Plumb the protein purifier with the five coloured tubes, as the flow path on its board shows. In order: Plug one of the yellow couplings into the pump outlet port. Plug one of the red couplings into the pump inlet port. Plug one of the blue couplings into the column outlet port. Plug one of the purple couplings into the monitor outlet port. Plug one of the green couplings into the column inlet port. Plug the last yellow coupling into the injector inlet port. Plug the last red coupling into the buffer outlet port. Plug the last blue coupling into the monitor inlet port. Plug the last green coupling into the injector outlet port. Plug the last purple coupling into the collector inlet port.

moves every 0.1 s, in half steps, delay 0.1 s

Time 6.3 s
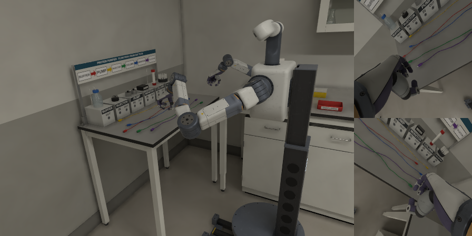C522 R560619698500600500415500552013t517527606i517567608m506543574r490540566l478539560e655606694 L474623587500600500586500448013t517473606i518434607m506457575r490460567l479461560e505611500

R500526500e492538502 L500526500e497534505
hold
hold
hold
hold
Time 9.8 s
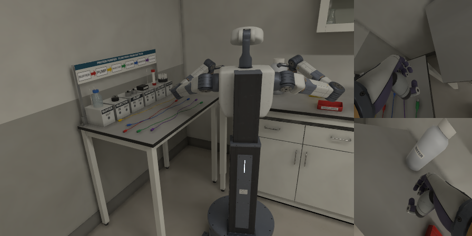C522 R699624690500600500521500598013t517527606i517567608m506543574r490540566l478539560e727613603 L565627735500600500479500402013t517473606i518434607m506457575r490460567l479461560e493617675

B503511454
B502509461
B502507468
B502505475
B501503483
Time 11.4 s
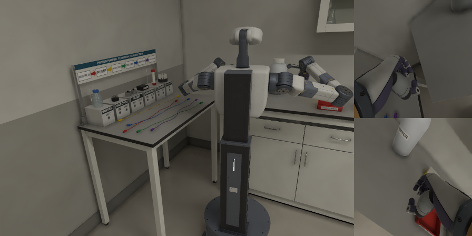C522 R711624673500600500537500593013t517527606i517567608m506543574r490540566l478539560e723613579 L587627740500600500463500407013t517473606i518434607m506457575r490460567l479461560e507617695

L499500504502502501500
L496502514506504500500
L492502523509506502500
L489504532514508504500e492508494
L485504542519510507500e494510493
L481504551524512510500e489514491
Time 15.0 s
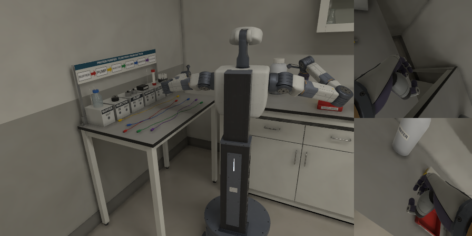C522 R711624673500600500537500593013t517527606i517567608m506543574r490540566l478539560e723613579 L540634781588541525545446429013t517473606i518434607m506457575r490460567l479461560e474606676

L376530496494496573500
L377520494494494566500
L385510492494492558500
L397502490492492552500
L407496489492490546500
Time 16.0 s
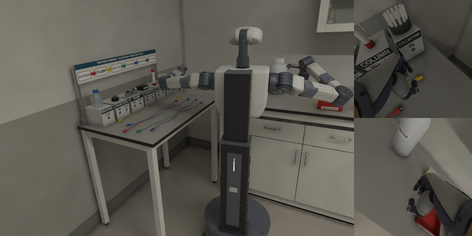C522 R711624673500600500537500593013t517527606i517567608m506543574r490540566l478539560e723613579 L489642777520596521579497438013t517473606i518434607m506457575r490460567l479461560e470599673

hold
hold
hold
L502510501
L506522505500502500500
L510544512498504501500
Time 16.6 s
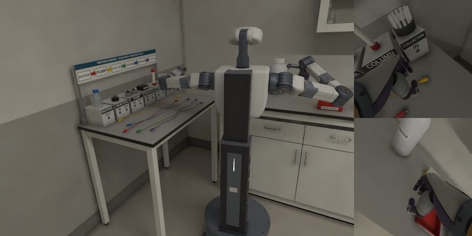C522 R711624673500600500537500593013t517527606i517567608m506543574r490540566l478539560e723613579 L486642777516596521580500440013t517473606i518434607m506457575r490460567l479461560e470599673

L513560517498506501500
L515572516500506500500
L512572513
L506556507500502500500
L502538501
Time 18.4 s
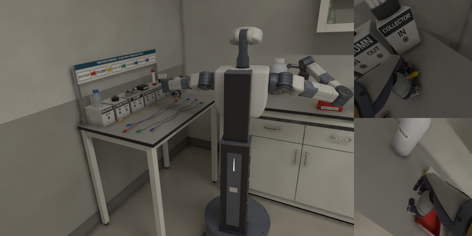C522 R711624673500600500537500593013t517527606i517567608m506543574r490540566l478539560e723613579 L489660780516597519577500437009t517470606i518436608m506457575r490460567l479461560e474605676

Li501505500
Lt500499500
Lt500498500i500505500
Lt501499500i500501500
Lt502490495i502510494m500500498r500500498l500500498
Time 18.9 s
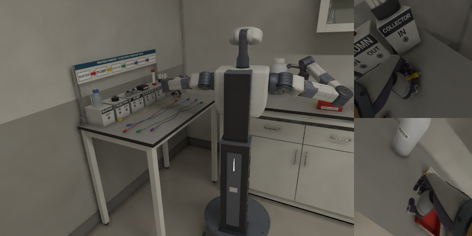C522 R711624673500600500537500593013t517527606i517567608m506543574r490540566l478539560e723613579 L489660780516597519577500437003t517467606i518441608m506457574r490460567l479461560e474605676

Lt503479487i505520486m500500497r500500497l501500497
Lt504473480i506525479m500500497
L500492500t504474482i506524481m500500497r500500497l501499497
L500478500t504473481i506526480m500500497r500500497
L500454500500498500500m500500497r500500497l500500498
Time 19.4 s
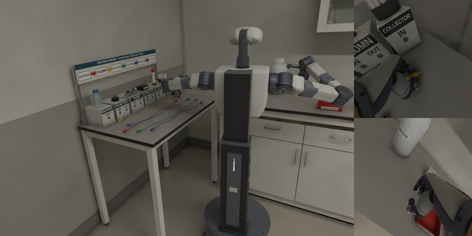C522 R711624673500600500537500593013t517527606i517567608m506543574r490540566l478539560e723613579 L489660780516597519577499437000t518464605i519443607m506457570r490460563l479460556e474605676

L500428500500492500500m500500497r500500497l500500498
L488416481499478496500i506527479m500500497l500500498
L469422449498458492500m500500497r500500497l500499498
L445444418497442490500
L433468399495436489500m500499497r500499498l500499498
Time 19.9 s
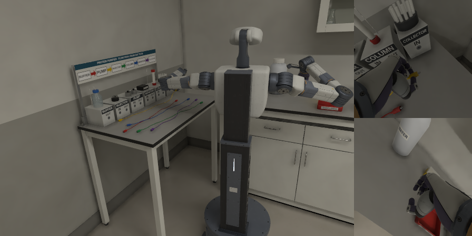C522 R711624673500600500537500593013t517527606i517567608m506543574r490540566l478539560e723613579 L486643775516596522588497452000t518463605i519442607m506457566r491460559l479460553e472600674

L428488390494434487500
L427496386494432487500
L428498388495432489500i506527478m500499499r499499499l500499499
L428498388495434489500
L427500386499434488500
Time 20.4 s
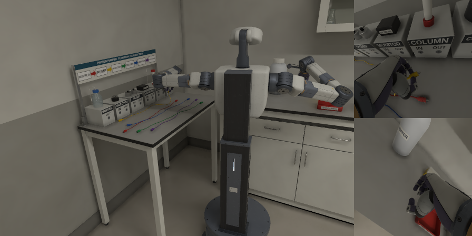C522 R711624673500600500537500593013t517527606i517567608m506543574r490540566l478539560e723613579 L469640749511596527599487505000t518463605i519442607m506455563r490459557l478458551e461591660

L429500385502434487500r500498499
L427500386505434488500
L428500388505434488500
L428508388505434488500e487450420
L427518392505434488500e491462426
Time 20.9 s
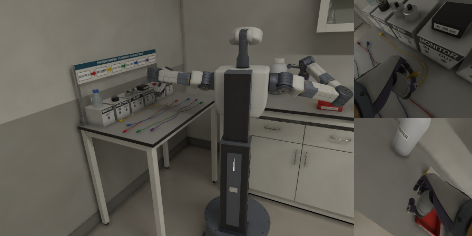C522 R711624673500600500537500593013t517527606i517567608m506543574r490540566l478539560e723613579 L451640722504594535580476555000t518463605i519442607m506455563r490457556l478458551e455577642

L430530402503440489500e495474439
L435540419502452491500
L449542440503468495500
L464534461501484498500
L479520479
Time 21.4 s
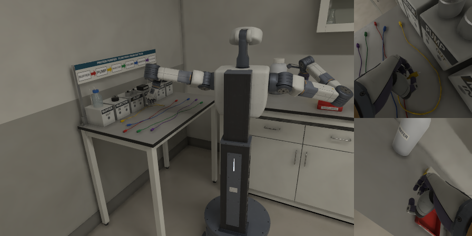C522 R711624673500600500537500593013t517527606i517567608m506543574r490540566l478539560e723613579 L436648702496592538550469581000t518463605i519442607m506455563r490457556l478458551e454570628

L491508490
hold
hold
hold
hold
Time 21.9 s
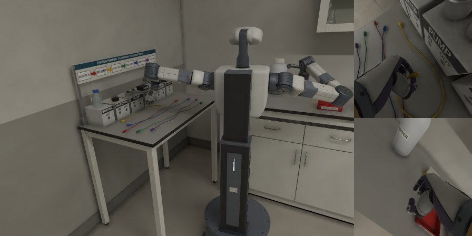C522 R711624673500600500537500593013t517527606i517567608m506543574r490540566l478539560e723613579 L434649700496593538550469581000t518463605i519442607m506455563r490457556l478458551e454569626

L495500504
L488500510
L476500517
L465502523
L456502527500498500500
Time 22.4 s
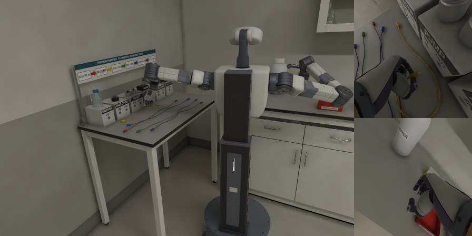C522 R711624673500600500537500593013t517527606i517567608m506543574r490540566l478539560e723613579 L431649702496593537550469581000t518463605i519442607m506455563r490457556l478458551e454570628

L453502530
L458500527
L469500522t503475482
L479498514
L486498508
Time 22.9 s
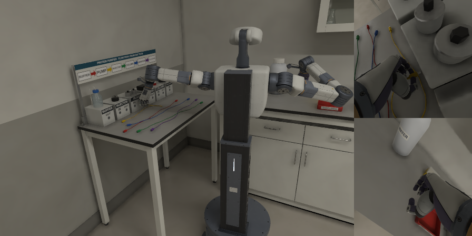C522 R711624673500600500537500593013t517527606i517567608m506543574r490540566l478539560e723613579 L422650708496593537549469582000t518463605i519442607m506455563r490457556l478458551e454574634

L489498505500496500500
L492500507499494498500
L490500507498490499500
L490500507498490499500
L490502507499492498500
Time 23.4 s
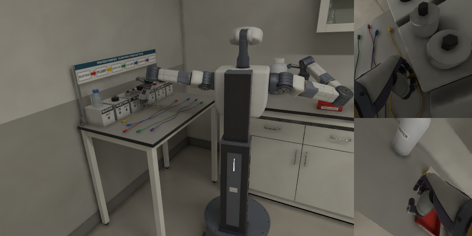C522 R711624672500600500537500593013t517527606i517567608m506543574r490540566l478539560e723613579 L420649709495593536545470584000t517463605i519442607m506455563r490457556l478458551e454576637

L491502505
hold
hold
L488502508499494498500
L482502511497488497500
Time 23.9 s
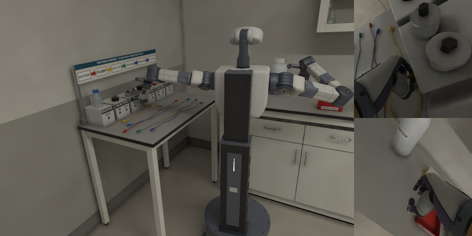C522 R711624672500600500537500593013t517527606i517567608m506543574r490540566l478539560e723613579 L419649710495593536542469585000t516463605i519442607m506455563r490457556l478458551e454576638

L479504512497488497500
L477504513499490498500
L479504512t507475481
L483502513500498500500
L485506513
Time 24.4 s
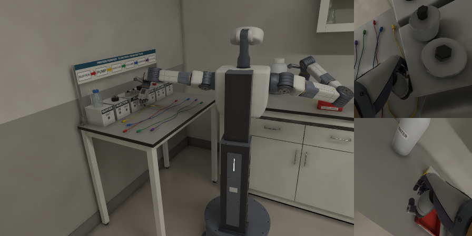C522 R711624672500600500537500593013t517527606i517567608m506543574r490540566l478539560e723613579 L418649710494594534535470589000t512462604i518441607m506455563r490457556l478458551e455579642

L484508511
hold
hold
hold
hold
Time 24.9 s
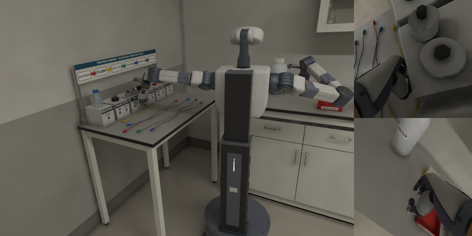C522 R711624672500600500537500593013t517527606i517567608m506543574r490540566l478539560e723613579 L418650711494594534535470589000t511462604i519441607m506455563r490457556l478458551e455579642

L491506505503512503500t505487492i503516491
L496506501504522505500t501500500i500501500
L498506501504524505500t500502500i500498500e495492474
L499504502501518504500t500504500i500496500
L501504502501510502500t502507501i500495500m500501503r500501502l500501501
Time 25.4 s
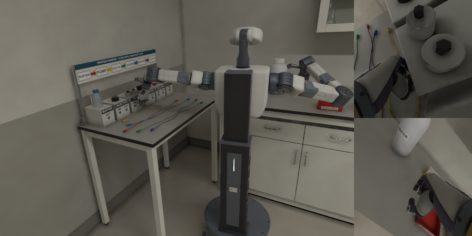C522 R711624673500600500537500593013t517527606i517567608m506543574r490540566l478539560e723613579 L418650710495593537546469583002t511464604i518439608m506455563r490457556l478458551e454577638

L500502500500506500500t505508502i499495500m500501507r500504504l501503503
Lt505505502i499498500m500502507r500501505l500501504
L503498497t504501501m500501507r500501503l500501503
L512500492i500501500m500500505r500499505l500499504
L521500488l501501504
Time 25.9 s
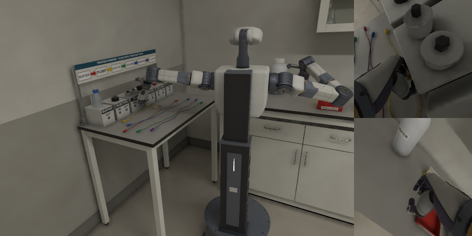C522 R711624673500600500537500593013t517527606i517567608m506543574r490540566l478539560e723613579 L418650710496593537549469582010t516471606i517435608m506457571r490459561l478460555e454577637

L525502485l501501504
L523500485t501500500m500500501r500500502
hold
L505500496r500501501
Lr500501501
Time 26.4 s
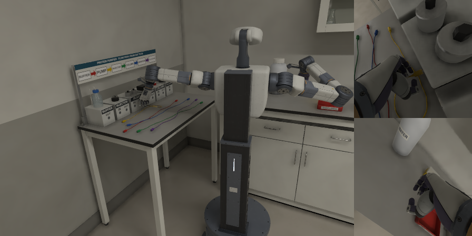C522 R711624673500600500537500593013t517527606i517567608m506543574r490540566l478539560e723613579 L423650707496593537549469582010t518471606i518435608m506457574r490459565l479461559e454574634

hold
hold
Lt500495500i501505500
L499500498
L499500498i501505500
L499500496i500505500
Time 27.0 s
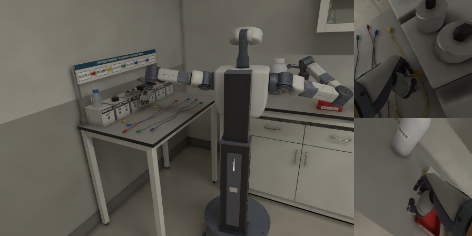C522 R711624673500600500537500593013t517527606i517567608m506543574r490540566l478539560e723613579 L422650707496593537549469582004t518467606i518439608m506457574r490460566l479461559e454574634

Lt500499500i500505500
Lt500503500i500505500
L498500501t500504500i501505500
Lt500501500i500501500
Lt500496499i500502498m500500499r500500499
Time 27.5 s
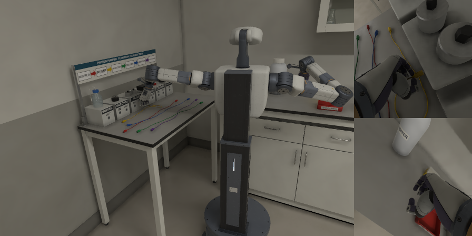C522 R711624673500600500537500593013t517527606i517567608m506543574r490540566l478539560e723613579 L422650707496593537549469582002t518468606i519446608m506457574r490460566l479461559e454574633

Lt501491497i501506496m500500497r500500497l500500498
Lt501488495i502510494l501500497
Lt501493497i501506497m500500497r500500497
Lt500496498i500504498m500500497r500500497l501499497
L498498501t501493497i501506497m500500497r500500497
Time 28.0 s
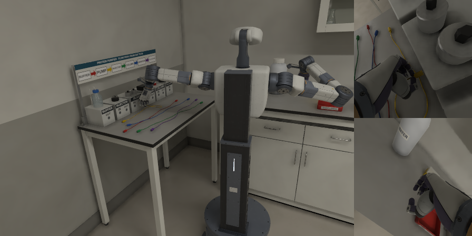C522 R711624673500600500537500593013t517527606i517567608m506543574r490540566l478539560e723613579 L422650707496593537549469582000t518464606i519448607m506457570r490460563l479461557e454574633

L499496502500498500500t501492496i502507496m500500497r500500497l500500498
L497494505499494498500t501495498i501505498m500500497r500500497l500500498
L492494509499488498500t500494498r500499498l500499498
L485496515499484496500t500494497i498506496m500499499l500499499
L482500516496480495500t501493497i500507496m500499500r499499500l500499501
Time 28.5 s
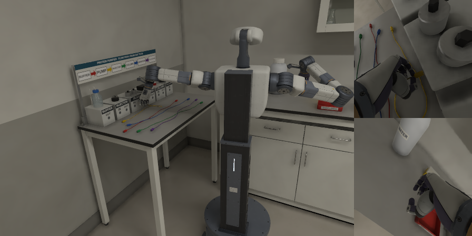C522 R711624672500600500537500593013t517527606i517567608m506543574r490540566l478539560e723613579 L422649707495593536545469584000t517463606i520447608m506457566r491459559l479460553e454575634

L479502512496482495500i502508495m500500501r499499501l500500501
L478502509499488498500t502492496i502509495
Lt502492496i501510494m500500501r500500501
Lm500500501
Lt502491495i498510494
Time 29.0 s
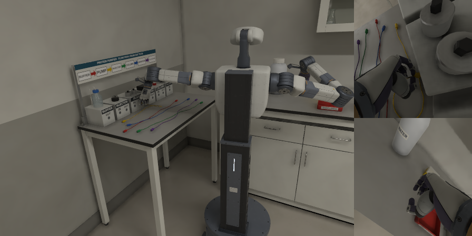C522 R711624672500600500537500593013t517527606i517567608m506543574r490540566l478539560e723613579 L421649708495594534535470589000t516462606i521447608m506456567r490459560l478459554e454577638

Lt503490495i501511494
L488502508501502502500
L490502507501510504500t504489494i502512493m500500499
L493502504504518505500t504488493i502513492r500499499
L500502500504522505500
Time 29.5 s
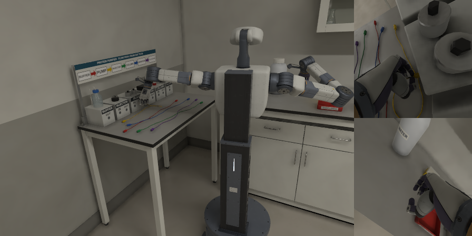C522 R711624672500600500537500593013t517527606i517567608m506543574r490540566l478539560e723613579 L421649708494594535539470587000t515462606i519447608m506456567r490459560l478459554e454576638

L505502496504520505500t504487492i503514491
hold
Lt504486491i503515490m500499499r500500499l500500499
Lt503485491m500499498r500499498l500499498
Lt503484490i503516489m500499498
hold
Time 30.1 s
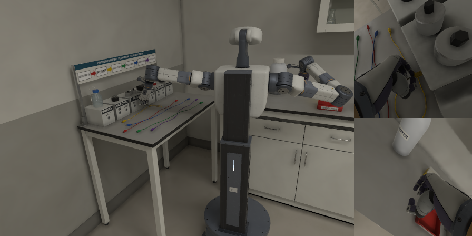C522 R711624673500600500537500593013t517527606i517567608m506543574r490540566l478539560e723613579 L421649708495593537549469582000t516462606i519448608m507455565r490458558l478459553e454574634

Lt503487492i503512491m500501500r500500501l500500501
Lt502498497i500500496m500501505r500500503l501501504
Lt501508500i498489499m500501508r500501505l501502505
Lt501511502i498486500m500499505r500504505l500501503
Lt500512503i498486501m500499504r500503504l500500502
Lt500505501i499494501r500501503l500500502
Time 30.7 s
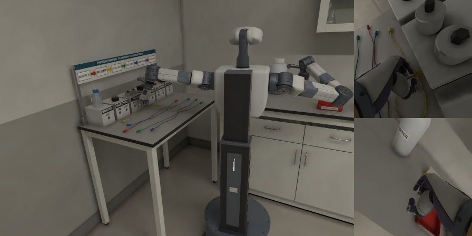C522 R711624673500600500537500593013t517527606i517567608m506543574r490540566l478539560e723613579 L422649708496593537549469582009t518470607i518436607m507456571r490460563l478460557e454574634

Lt500501499m500501503
hold
Li500501500r500500501l500500501
hold
Ll500501501
L500498500
L505492494
L513484486
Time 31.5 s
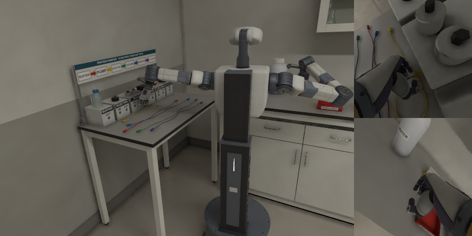C522 R711624673500600500537500593013t517527606i517567608m506543574r490540566l478539560e723613579 L422649707495593537549469582013t518473606i517433608m507457574r490460566l478461560e454574634

L528466473l501500500
L545446462
L563434453498510501500e504464434
L581436448497524503500e506466427
L588454466495542506500
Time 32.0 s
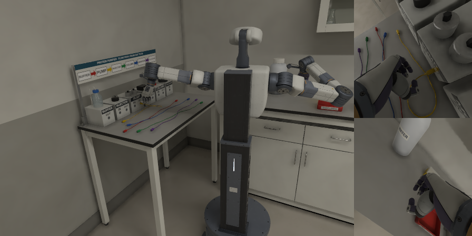C522 R711624673500600500537500593013t517527606i517567608m506543574r490540566l478539560e723613579 L430640701496593537550470581013t518473606i517433608m507457574r490460566l479461560e454568625

L591474497495556510500
L583494534493564510500
L575504559491566511500
L567510574491568511500
L565514579493568510500e495526556
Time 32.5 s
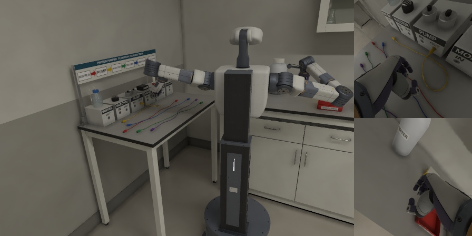C522 R711624673500600500537500593013t517527606i517567608m506543574r490540566l478539560e723613579 L450634701504594533582479553013t518473606i517433608m507457574r490460566l479461560e455564621

L560514578497566511500e496530551
L560514578501566512500e497530547
L560516576504566513500
L560520576504566513500
L559526575504566513500
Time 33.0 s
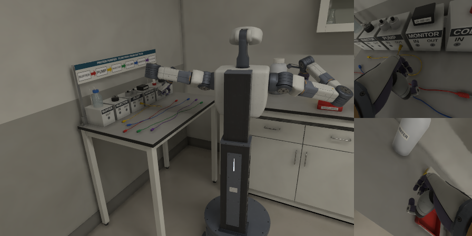C522 R711623673500600500537500593013t517527606i517567608m506543574r490540566l478539560e723613579 L465637720510596525599489500013t518473606i517433608m507457574r490460566l479461560e454571633

L557532575504566513500
L554540570505556511500
L552546564504540507500
L542544550503522503500
L530534537
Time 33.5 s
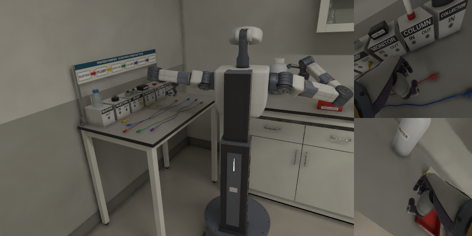C522 R711624673500600500537500593013t517527606i517567608m506543574r490540566l478539560e723613579 L479646737512597522588499453013t518473606i517433608m507457574r490460566l479461560e456578644

L514520521
hold
L500502500500500500500
hold
hold
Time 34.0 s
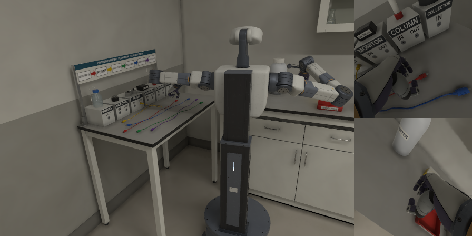C522 R711624673500600500537500593013t517527606i517567608m506543574r490540566l478539560e723613579 L483650743513597522586500450013t518473606i517433608m507457574r490460566l479461560e457583650

L504506507
L506516515500498500500
L511534524
L514546525500496500500
L509544518
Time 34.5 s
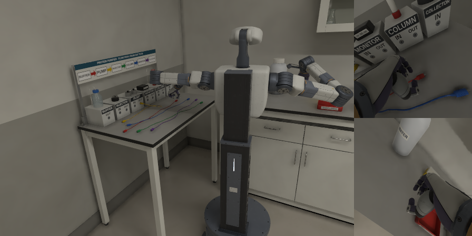C522 R711624673500600500537500593013t517527606i517567608m506543574r490540566l478539560e723613579 L484653745513597522587500450013t518473606i517433608m507457574r490460566l479461560e458586653

L505534509
L501518502
hold
hold
hold
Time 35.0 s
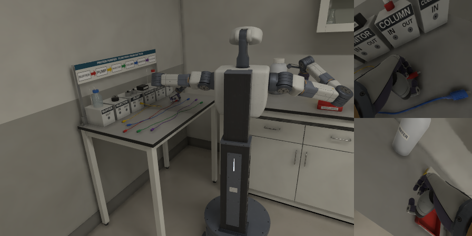C522 R711624673500600500537500593013t517527606i517567608m506543574r490540566l478539560e723613579 L486660747512597522587500451013t518473606i517433608m507457574r490460566l479461560e459590656

Lt500495500i501505500
hold
Li501505500
Li500505500
Lt500499500i500505500
Lt500498500i500505500
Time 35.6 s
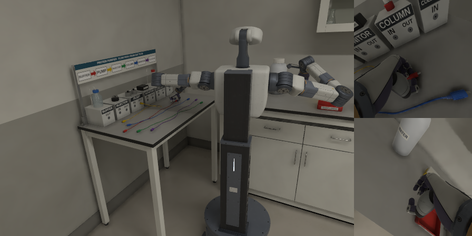C522 R711624673500600500537500593013t517527606i517567608m506543574r490540566l478539560e723613579 L486660747512597522587500451004t518468606i518440608m507457574r490460566l479461560e459590656

Lt500497498i501505498
Lt502485491i503514490m500500497r500499498l500500498
Lt504475483i506522481r500500497l500500497
Lt504473482i506524480m500500497l501500497
L500492500i505525481m500500497r500500497l501499497
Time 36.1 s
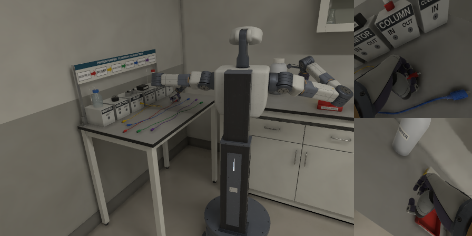C522 R711624673500600500537500593013t517527606i517567608m506543574r490540566l478539560e723613579 L486660747512597522587500451000t518465604i519443606m507456572r490460564l479461557e459590656

L500478500t504473483m500500497r500500497
L500452500500498500500m500500497r500500497l500500498
L500426500499490498500t504474482i506526480m500500497r500500497l500500498
L484414482498476494500
L456422455497456490500m500500497r500499497l500499498
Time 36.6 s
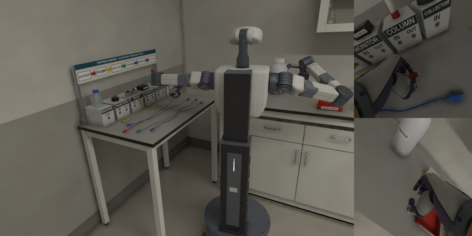C522 R711624673500600500537500593013t517527606i517567608m506543574r490540566l478539560e723613579 L486650747512597523589499455000t517464605i519443607m507456567r491460559l479460554e459588655

L429446427497440488500
L414470410496434487500m500500497l500499498e483456442
L408486406496432487500m500499498r499499499
L405496403496432487500
L408498404498434486500
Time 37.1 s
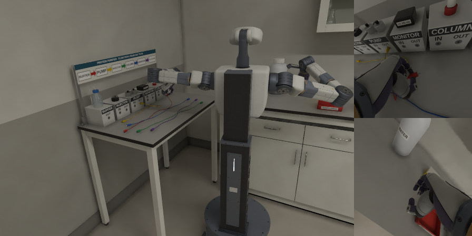C522 R711624673500600500537500593013t517527606i517567608m506543574r490540566l478539560e723613579 L468640729510596527599489503000t517464605i519442607m507456563r490459557l479459551e455578644

L405498403501434487500m500499499r500498499l500499500
L407498402505434488500e498462428
L407500402505434488500e500470427
L408506404507434488500e502478435
L408516406507434488500
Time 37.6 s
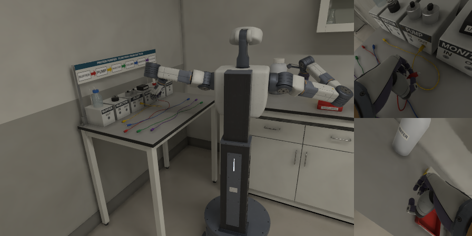C522 R711624673500600500537500593013t517527606i517567608m506543574r490540566l478539560e723613579 L445640705504594533581477554000t517464605i519442607m507455562r490457556l478458551e454568626

L417528414505440490500
L428538423504450491500
L445540441503466495500
L464534461501484498500
L479522479500494500500
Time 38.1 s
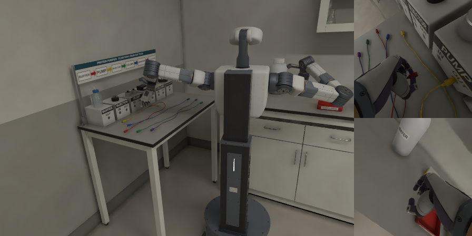C522 R711624673500600500537500593013t517527606i517567608m506543574r490540566l478539560e723613579 L427647687496593538550469581000t517464605i519442607m507455562r490457556l478458551e455564615

L491510490
hold
hold
hold
hold
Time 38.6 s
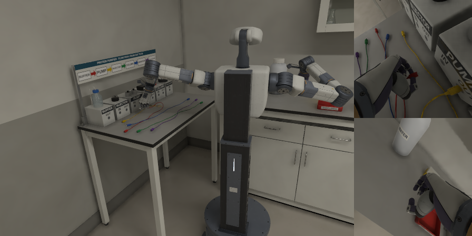C522 R711624673500600500537500593013t517527606i517567608m506543574r490540566l478539560e723613579 L425649685495593537549469582000t517464605i519442607m507455562r490457556l478458551e455564614

L495500504e498508499
L488500510
L476500517499496498500
L463502523499494498500
L454502528499492496500
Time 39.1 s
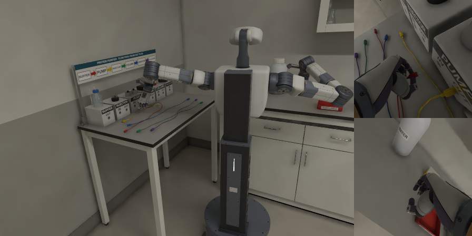C522 R711624673500600500537500593013t517527606i517567608m506543574r490540566l478539560e723613579 L422649687496593537548469582000t517464605i519442607m507455562r490457556l478458551e455566616

L453502530499492498500
L458500527
L469500522500498500500
L477498513
L484498509
